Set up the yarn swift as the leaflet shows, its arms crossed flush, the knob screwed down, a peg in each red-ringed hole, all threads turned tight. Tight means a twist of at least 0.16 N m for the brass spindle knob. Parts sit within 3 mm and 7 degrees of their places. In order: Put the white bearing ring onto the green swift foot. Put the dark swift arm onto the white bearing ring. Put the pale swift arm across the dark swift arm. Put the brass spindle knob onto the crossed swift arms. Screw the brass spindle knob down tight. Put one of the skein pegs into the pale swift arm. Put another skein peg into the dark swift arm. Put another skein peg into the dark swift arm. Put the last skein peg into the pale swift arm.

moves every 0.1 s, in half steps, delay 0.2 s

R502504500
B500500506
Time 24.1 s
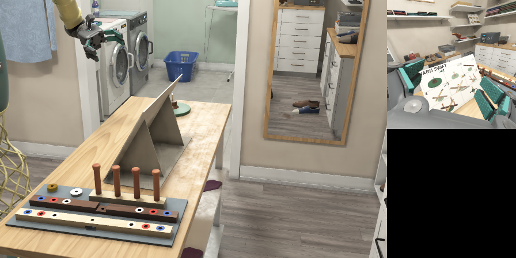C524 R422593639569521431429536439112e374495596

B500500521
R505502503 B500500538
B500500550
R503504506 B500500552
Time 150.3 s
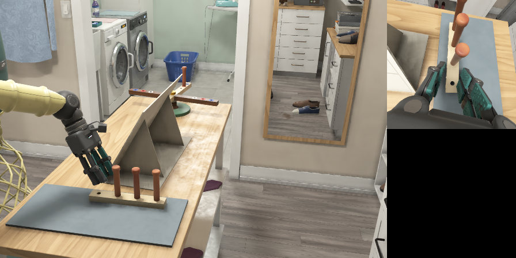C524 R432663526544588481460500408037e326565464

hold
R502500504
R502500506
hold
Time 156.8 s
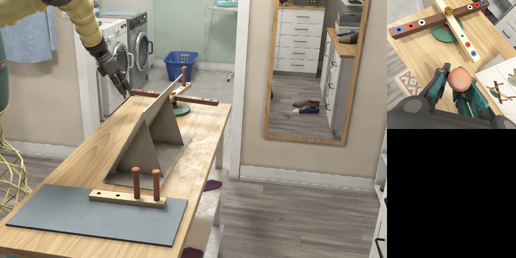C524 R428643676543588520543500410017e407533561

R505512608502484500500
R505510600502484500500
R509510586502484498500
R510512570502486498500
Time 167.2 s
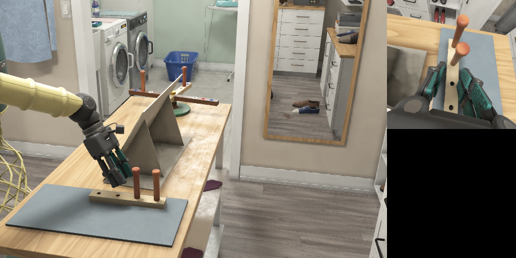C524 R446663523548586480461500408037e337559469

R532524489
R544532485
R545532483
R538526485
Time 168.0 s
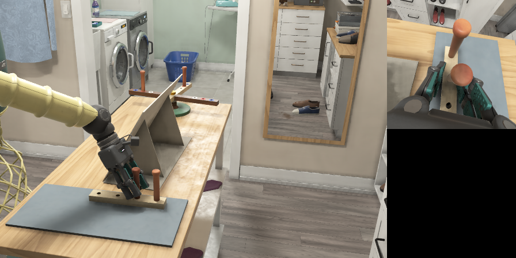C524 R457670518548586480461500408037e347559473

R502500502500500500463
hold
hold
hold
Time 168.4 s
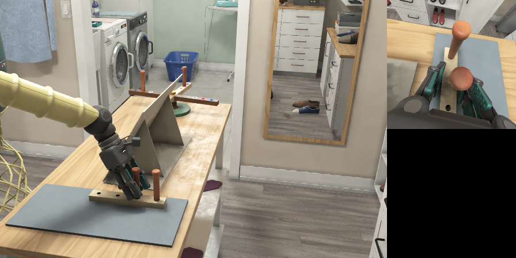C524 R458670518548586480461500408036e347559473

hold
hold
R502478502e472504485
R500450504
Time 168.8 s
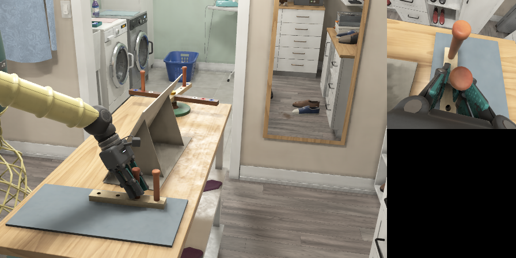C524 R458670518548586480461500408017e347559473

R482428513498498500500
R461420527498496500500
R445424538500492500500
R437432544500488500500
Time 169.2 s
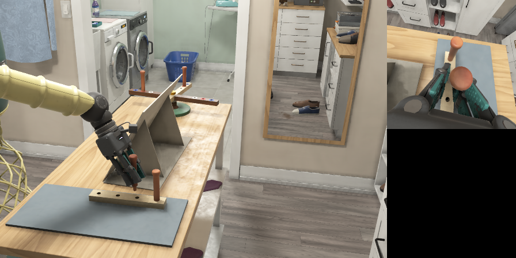C524 R453656520549585481463500407017e338557470

R434440552500488502500
R440448562500488502500
R455458579498490502500
R471468595500490502500
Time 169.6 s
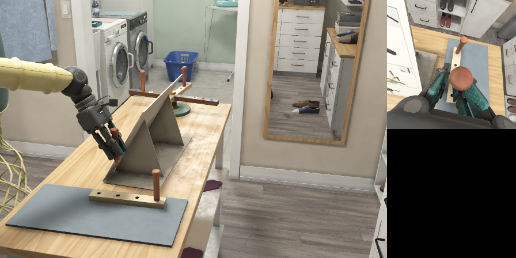C524 R441642530550585485470501404017e328557466

R488478608500488502500
R500486614500486502500
R508492614500484502500e563458540
R514496611500484500500e565466544
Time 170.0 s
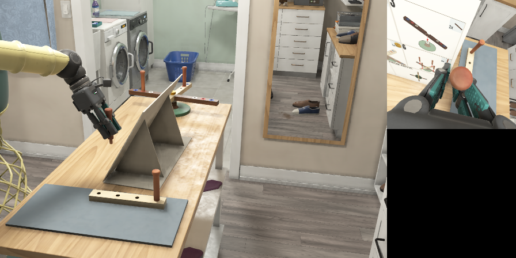C524 R435635554551585489480500402017e338546472

R519502607502484500500
R523506605502484500500
R527508605502486500500
R527508607502488500500
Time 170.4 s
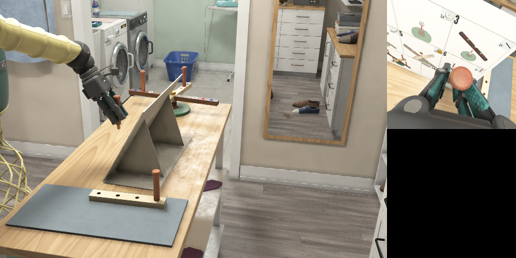C524 R439634577552585495491499400017e357537486

R529510609500488500500
R531508609500486500500
R533510609502486500500
R535510605502488500500
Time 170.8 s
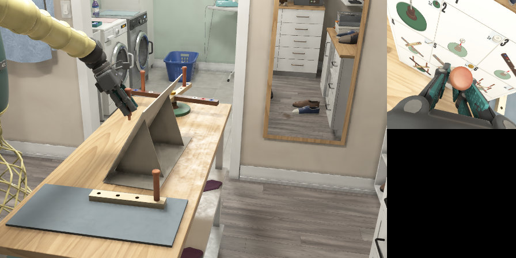C524 R445636600552586499501499400017e375532504

R535512603502488500500e556500572
R537512601502486500500e552504572
R541512601502486498500e550502576
R541512603500486498500e547502580
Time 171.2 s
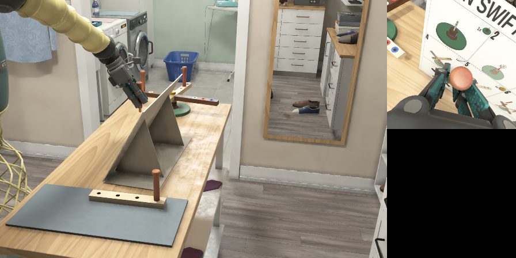C524 R452637623551586505510500400017e389531522

R543512605500486500500
R545512603500488500500
R549512602502488498500
R553514598502490498500
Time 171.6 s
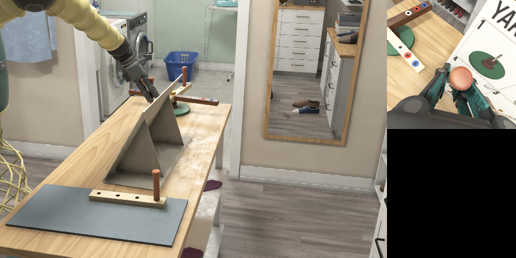C524 R460639642551586509518499402017e398533536

R557514592502490500500
R563516590500490500500
R567514586500490498500
R569514584502488498500
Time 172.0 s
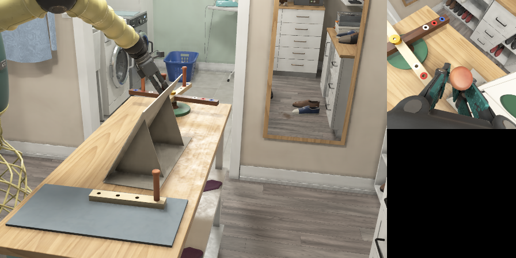C524 R472641663550586513526500403017e406537554

R571514580502488498500
R572516574500490498500
R564516566500490498500
R554514554502490498500
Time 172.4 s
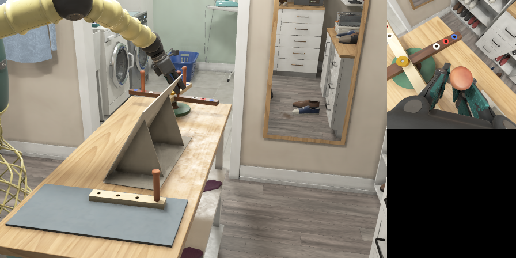C524 R486644681548586517534500406017e413544571

R543514537502490498500
R535514527500490498500
R529512517500492498500
R520512513500494500500
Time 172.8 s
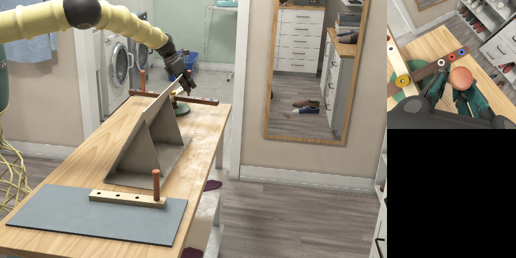C524 R497647693547586521542500409017e416554584

R512510506500496500500
R508506502
R506504500502498500500
hold
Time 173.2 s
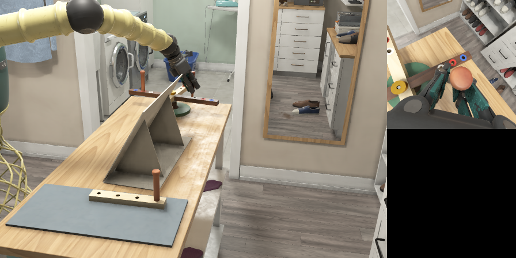C524 R500648694546586523545500411017e417557586

R504504498500500500500
R502504500
hold
R506504502
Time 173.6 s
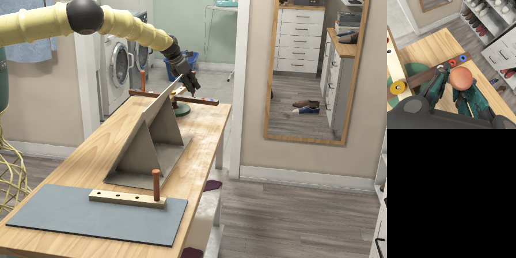C524 R500648694546585524545500411017e417557585

R510504504
R518506509
R528508513
R533510517
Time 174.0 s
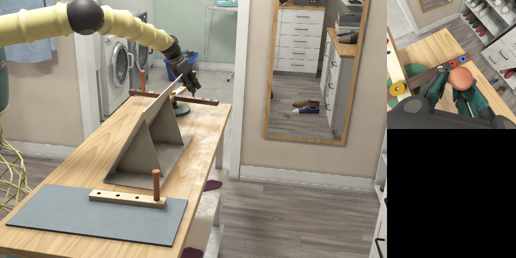C524 R501648695546585524545500411017e417558586

R539508521
R537508519
R532510515
R520512511
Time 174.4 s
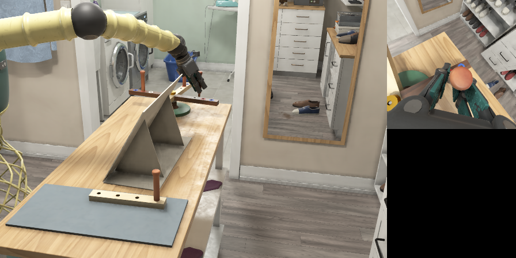C524 R509649699546586523545500411017e418564593

R512514504
R506516502
R504518502
R502518502
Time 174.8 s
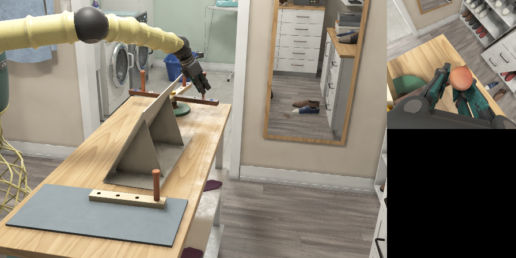C524 R512651700546585524545500411017e418567596

R502518500
R502522500
R504526500
R504518502
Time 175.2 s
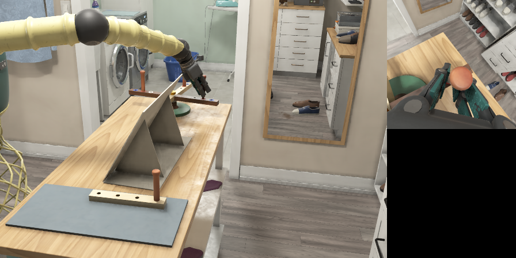C524 R512654700546585523545500411017e418568596

hold
hold
R502504500
hold
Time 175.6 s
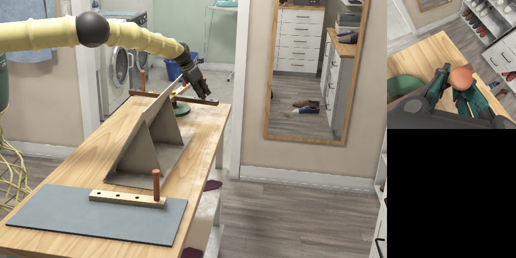C524 R512657700546585523545500411017e418570597

hold
hold
R502504498
hold
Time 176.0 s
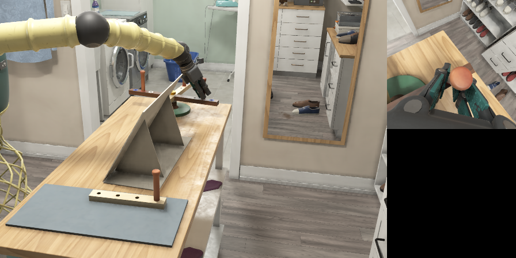C524 R512657700546585523545500411017e418570597

hold
hold
R504504502500500500525
hold
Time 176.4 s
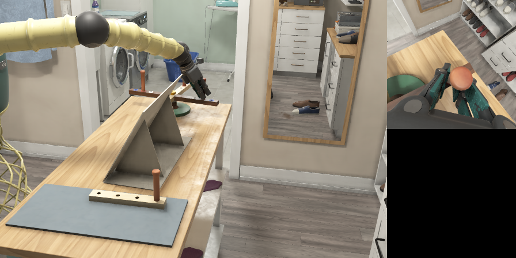C524 R512657700546585523545500411017e419570596

hold
hold
R502504500
hold
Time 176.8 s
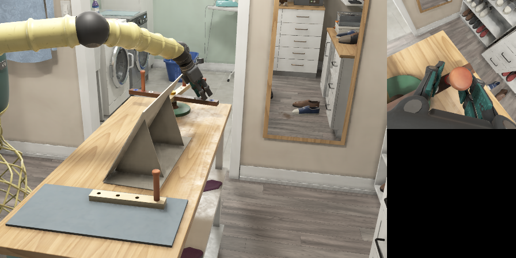C524 R512657700546585524545500411042e419570596

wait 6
R482490491500500500495
R461478479
R443466462
R432464450
R428466440500504502500
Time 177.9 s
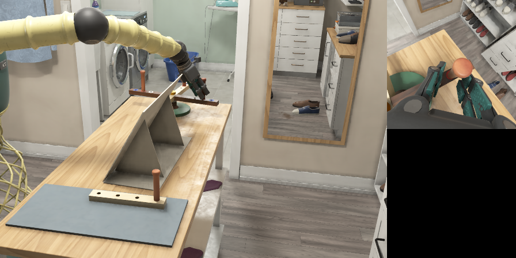C524 R506653697547585524545500411037e418561588

R426470436498508502500
R426470434498508502500
R426472432500508504500
R428474428500508504500
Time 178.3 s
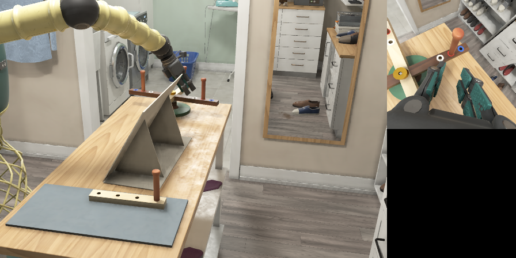C524 R489645684548585522542500409037e413546572

R430476426498508502500
R434480422498508502500
R437484418498508502500e463464415
R443488412500508502500
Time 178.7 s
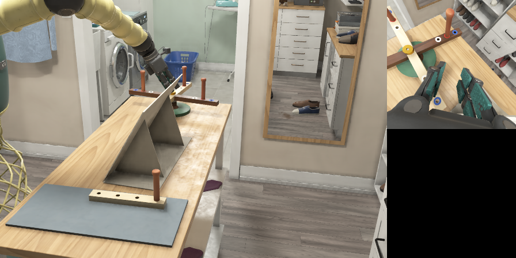C524 R475639671549585520537500407037e408538560

R447492408500508504500
R451494404498508504500
R455494405498508502500
R457498405498508502500
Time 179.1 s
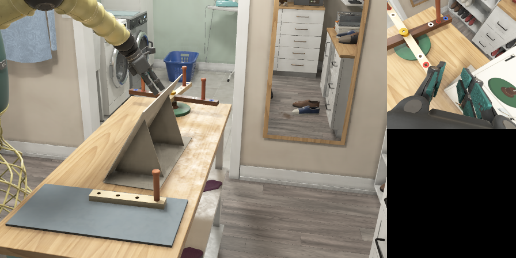C524 R459635650550585517531500405037e398532537

R459500405498510502500
R463504401500512502500
R465504399500510502500
R467504397498510502500
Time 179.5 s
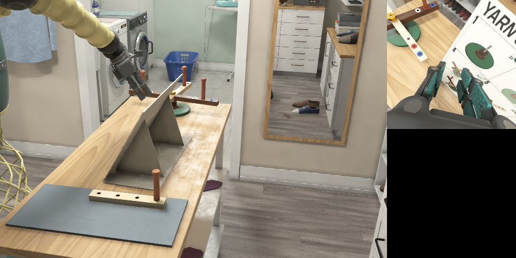C524 R449634629550585513525500403037e386531518

R469504399498510502500
R469508399498510502500e423520407
R471508399498510502500
R473508399498510500500
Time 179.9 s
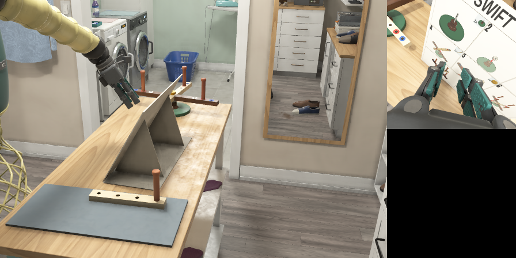C524 R441634606551586510518501402037e371534499

R475508397498508500500
R477510397498510502500
R479512397498510502500
R483512397498510502500
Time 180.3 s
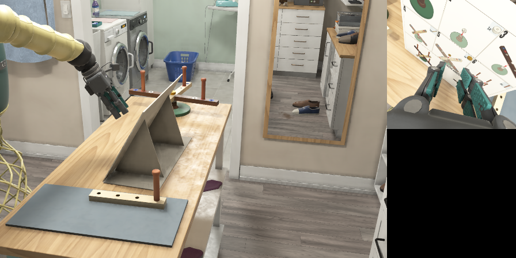C524 R435635587551586507512500401037e357538486

R485514395498512502500
R489516396498514500500e392580433
R495520396498512500500e394584441
R503524396498510502500
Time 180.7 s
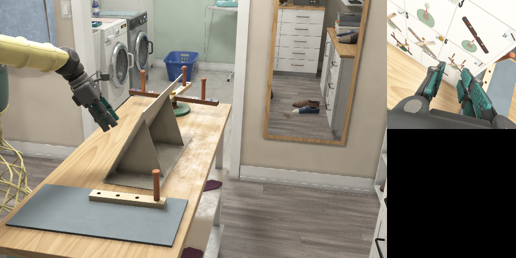C524 R430637564551586503504500400037e337548471

R515526400500510502500
R531534407498508500500
R549538418498508500500
R566544436498510500500
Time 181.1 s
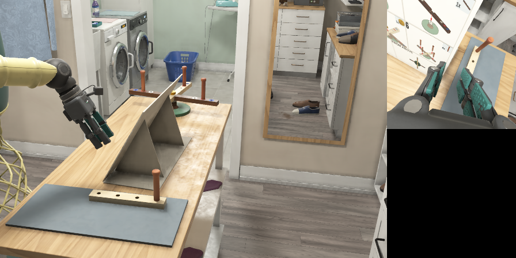C524 R431642538551586499496501400037e317565461

R580546451498510500500
R583550461498508500500
R577548468498508500500
R565544474500510500500
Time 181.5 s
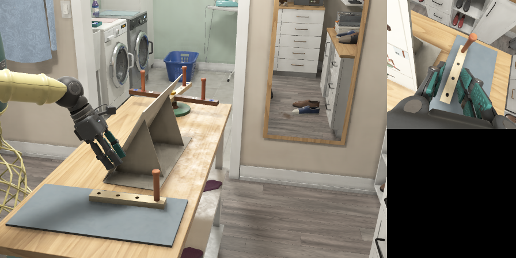C524 R445652524550586495490500401037e328561465

R551538480500510500500
R534532487500510498500
R524524495
R516514501500504500500
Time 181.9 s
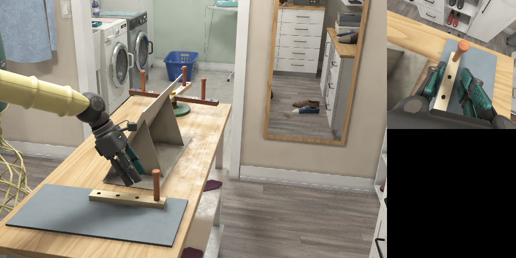C524 R457660518549587492484500401037e337558469

R508508502
R504504502498502500500
hold
hold
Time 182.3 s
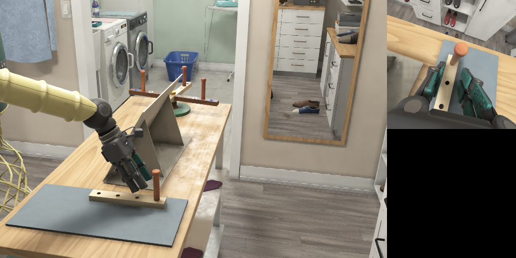C524 R460663517549587490480500402037e342558471

hold
R518514499
R534524495
R544532495
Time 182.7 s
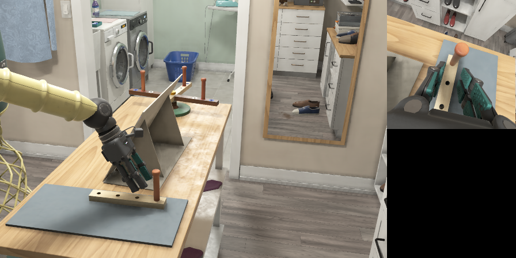C524 R461663517549586489479500402037e344558472

R548530496
R540524495
R528516497
R514508498
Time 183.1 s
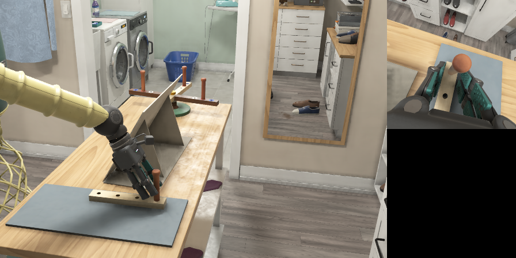C524 R469669516549587489479500402037e351557476

R506504500
hold
R502504500500500500463
hold
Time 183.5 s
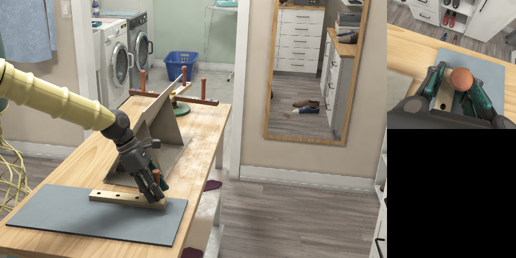C524 R472671515549586489479500402037e354558477

R502502502
hold
hold
hold
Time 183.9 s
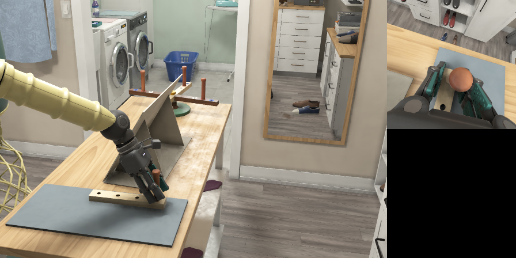C524 R472671515549586489479500402025e354558477

hold
hold
hold
hold
R502478502
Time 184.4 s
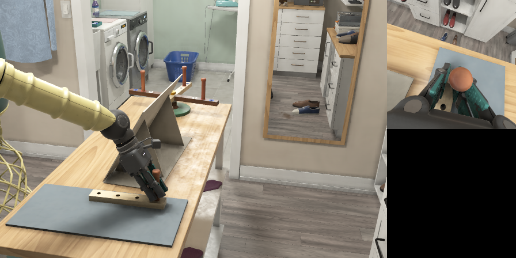C524 R472670515549586489479500402017e354558477

R500450502e463492481
R488426510
R473416517
R457414525500496500500
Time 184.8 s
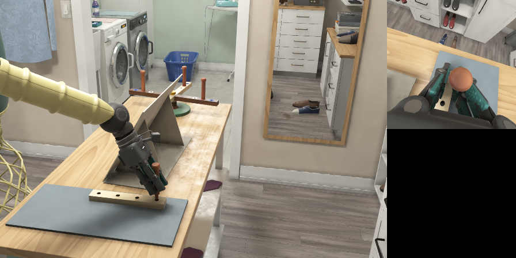C524 R472663515549586489479500402017e352556476

R443422530500492500500
R433432534500490502500
R427440538500490502500
R425446542500490502500
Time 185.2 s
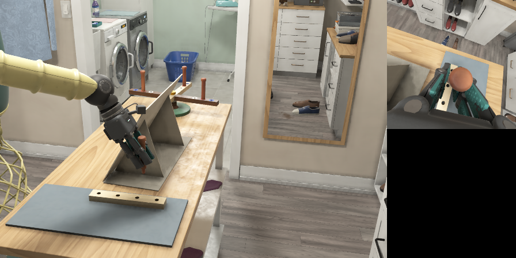C524 R461644521550586491483500401017e339553471

R424450546500490502500
R430456558500490502500
R438462574500490502500
R451472590500490502500
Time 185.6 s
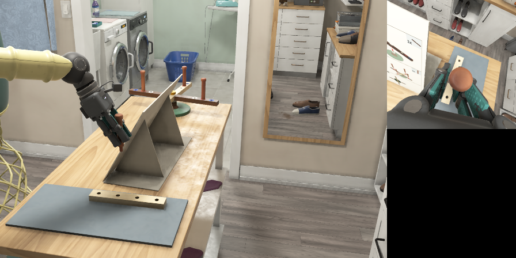C524 R442631532551586496492500400017e322557464

R463480601500490502500
R477488607500488502500e531470517
R485496608500486502500
R493506608500484500500
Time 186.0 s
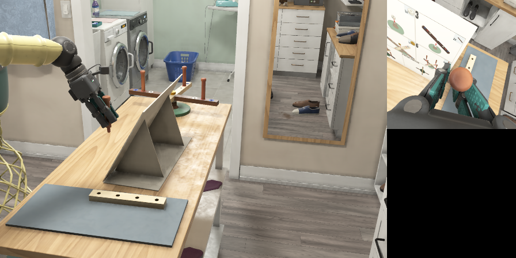C524 R434625549551586499498500400017e324552466

R499510608502486500500
R505512606502486500500
R509514606502486500500
R513516608502488500500
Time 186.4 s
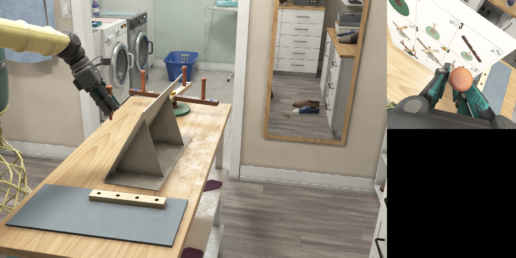C524 R432626573550586504509499400017e339540475

R515520609502488502500
R516522611502488502500e578480569
R519522609500490500500e576486570
R519522607500490498500
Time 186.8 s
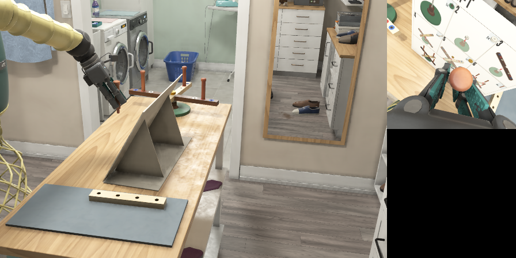C524 R435629598549587509518500402017e364530495

R521522605502488500500
R519522605502488500500
R519524605502488500500
R519524609502486500500
